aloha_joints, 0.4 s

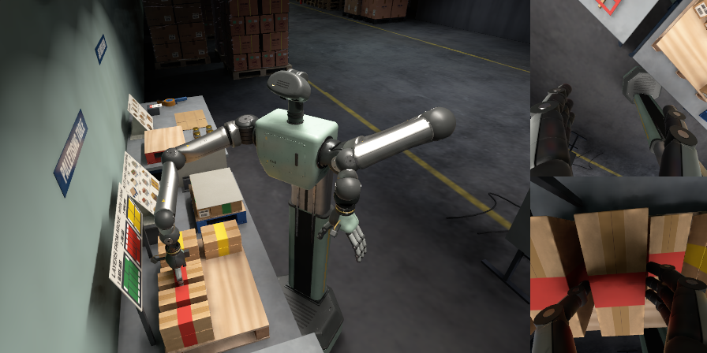R joints 81 33 -106 76 -68 -2 -100, 579 -236 241, -1 0 -100, -59 -80 0, 78, tips 0 -49 145, 23 47 147, 0 47 147, -23 47 147. L joints 3 127 9 141 -66 31 -120, 331 354 551, 0 0 -100, 0 -100 0, 126, tips 0 76 145, 23 -74 147, 0 -74 147, -23 -74 147. Torso joints 864. Base. Camera 1119 652 1364, -66 -51 -55, -59 81 -3
[0.060, 2.215, 0.156, 2.458, -1.148, 0.547, -2.102, 1.00, 0.000, 0.076, 0.145, 0.023, -0.074, 0.147, 0.000, -0.074, 0.147, -0.023, -0.074, 0.147, 1.410, 0.575, -1.851, 1.324, -1.182, -0.039, -1.745, 0.62, 0.000, -0.049, 0.145, 0.023, 0.047, 0.147, 0.000, 0.047, 0.147, -0.023, 0.047, 0.147, 0.864, 0.000, 0.000, 0.000]

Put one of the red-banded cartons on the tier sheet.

[0.059, 2.215, 0.156, 2.457, -1.148, 0.547, -2.102, 1.00, 0.000, 0.076, 0.145, 0.023, -0.074, 0.147, 0.000, -0.074, 0.147, -0.023, -0.074, 0.147, 1.394, 0.567, -1.856, 1.307, -1.163, -0.045, -1.753, 0.63, 0.000, -0.049, 0.145, 0.023, 0.047, 0.147, 0.000, 0.047, 0.147, -0.023, 0.047, 0.147, 0.864, 0.000, 0.000, 0.000]
